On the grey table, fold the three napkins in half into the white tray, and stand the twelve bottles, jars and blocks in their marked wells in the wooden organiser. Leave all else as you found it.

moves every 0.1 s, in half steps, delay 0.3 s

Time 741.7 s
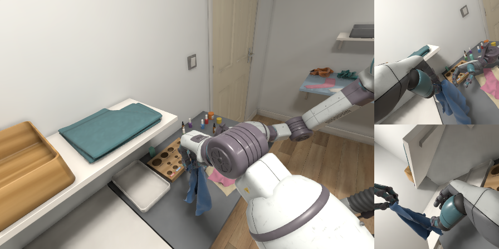C534 R497642377489503401401500511035t522531653i530586654m506587655e640660447 L494606348484597520563526426000t521447653i530430656m506433654e580611236

R511500491500508500500 L501500502500476500500
R510498489500506500500 L501500502498476501500
R506496491498506501500 L501500502498480501500
R505496492498504501500 L501500502500484500500
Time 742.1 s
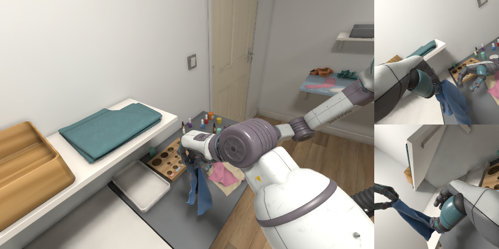C534 R499642375483504402402500517036t521530653i530586655m506587655e644662448 L494606347480597516575525439000t521447653i530430656m506433654e580612237

R503500493500504500500 L500500500500488500500
hold
hold
hold
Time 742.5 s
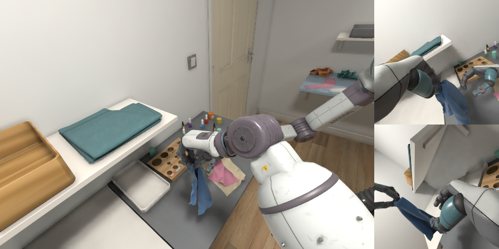C534 R500642374479503402402500521036t521530653i530586655m506587655e646663447 L495606348478597514582525449000t521447653i530430656m506433654e579613239

hold
hold
hold
hold
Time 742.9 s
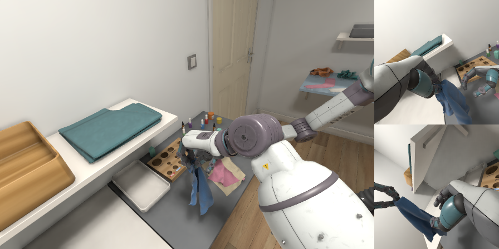C534 R500642373479503402402500521036t521530653i530586655m506587655e646663447 L495606348478597513582525449000t521447653i530430656m506433654e579613239

hold
hold
hold
hold
hold
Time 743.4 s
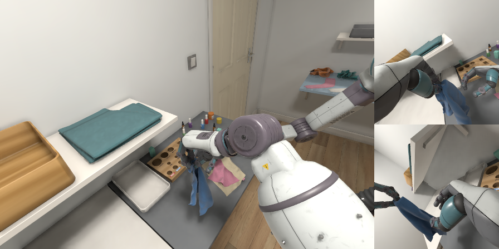C534 R500642373479503402402500521036t521530653i530586655m506587655e646663447 L495606348478597513582525449000t521447653i530430656m506433654e579613239

hold
hold
R502500499500498500500 L500500500500502500500
R502500499500494500500 L500500500500504500500
R501500497500490500500 L500500500500508500500
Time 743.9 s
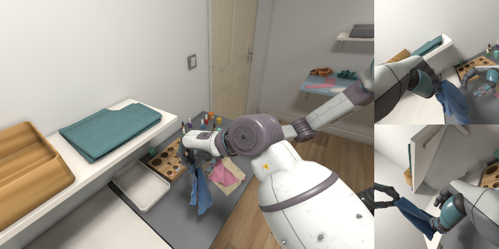C534 R500642373479503402402500521036t521530653i530586655m506587655e646663447 L495606348478597513582525449000t521447653i530430656m506433654e579613239

R501500494500488500500 L499498498501512502500
R501498494500486500500 L499498498501512502500
R502496496500486500500 L499500498500512500500
R502498496500486500500 L500500500500512500500
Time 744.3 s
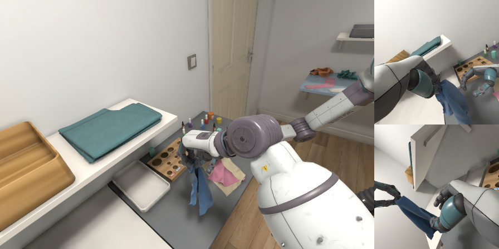C534 R501642373485503401401500515036t521530653i530586655m506587655e645662447 L494606348479597514579526445000t521447653i530430656m506433654e580612238

R502500496502486499500 L500500500500512500500
R502498496502486499500 L500500500502512499500
R502498496500488500500 L500500500502512499500
R502500496500490500500 L500500500500510500500
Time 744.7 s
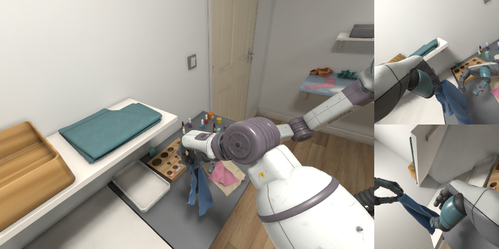C534 R502641371495503400400500505036t521530653i530586655m506586655e641661447 L494606347480597516574526438000t521447653i530430656m506433654e580612236

R501500497500494500500 L500500500500508500500
R502498499500496500500
hold
hold
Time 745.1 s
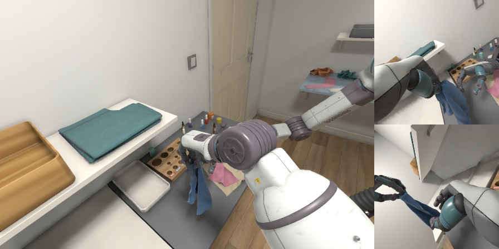C534 R502641371502504400400500498036t521530653i530586655m506587655e638659447 L495606348481597518569526433000t521447653i530430656m506433654e580611236

hold
hold
hold
hold
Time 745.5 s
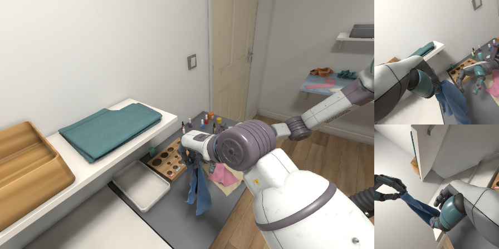C534 R503641371503504400400500497036t521530653i530586655m506586655e638659447 L495606348481597518569526432000t521447653i530430656m506433654e580611236

hold
hold
hold
R500500496
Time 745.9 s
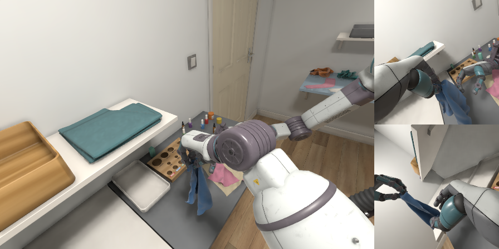C534 R503641371503504400400500497036t521530653i530586655m506587655e638659447 L495606348481597518569526433000t521447653i530430656m506433654e580611236

R501500490
R504500483
R506500480
R507498477500498500500
R505498478
R505500478
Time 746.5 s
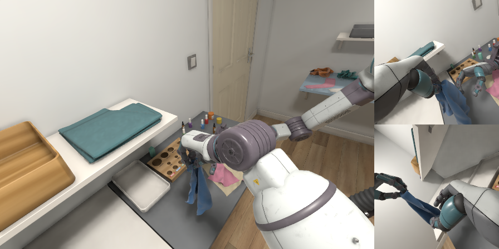C534 R503641368503504400400500497036t521530653i530586655m506587655e638660446 L494606348481597518569526433000t521447653i530430656m506433654e580611236

R506502480
R505502485e500500500
R503500489e498500501
Re498500501
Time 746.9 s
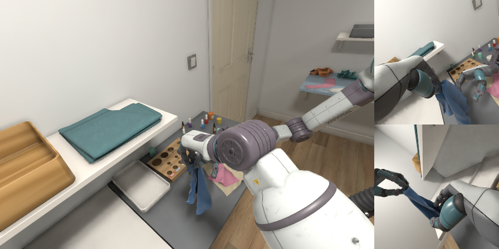C534 R504641363504503400400500496036t521530653i530586655m506587655e638660444 L494606348481597518569526433000t521447653i530430656m506433654e580611236

hold
hold
hold
hold
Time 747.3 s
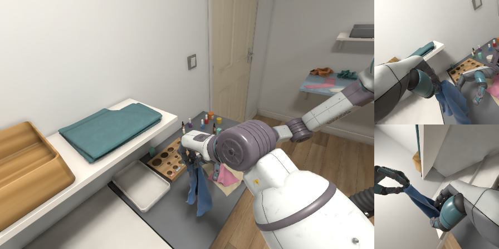C534 R505641362504504400400500496036t521530653i530586655m506586655e638660444 L495606348481597518569526433000t521447653i530430656m506433654e580611236

hold
hold
hold
hold
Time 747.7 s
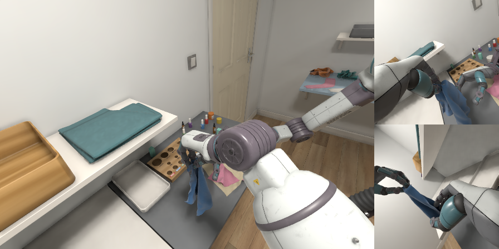C534 R505641362504504400400500496036t521530653i530586655m506586655e638660444 L495606348481597518569526433000t521447653i530430656m506433654e580611236

hold
R502500496501498502500
R502500492
R500500486
R500500481498500501500
R501500483
R503500489
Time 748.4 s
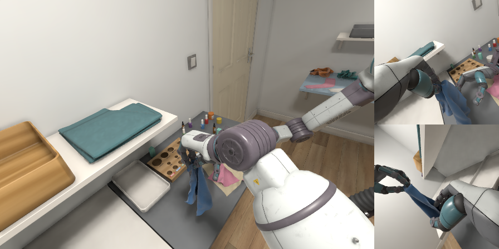C534 R505641361505504400400500495036t521530653i530586655m506586655e638660443 L495606348481597518569526433000t521447653i530430656m506433654e580611236

R501500494
hold
hold
hold
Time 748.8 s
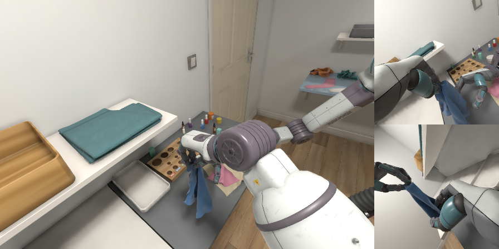C534 R505641358505503400400499495036t521530653i530586655m506586655e638661442 L494606348481597518569526433000t521447653i530430656m506433654e580611236

hold
hold
hold
hold
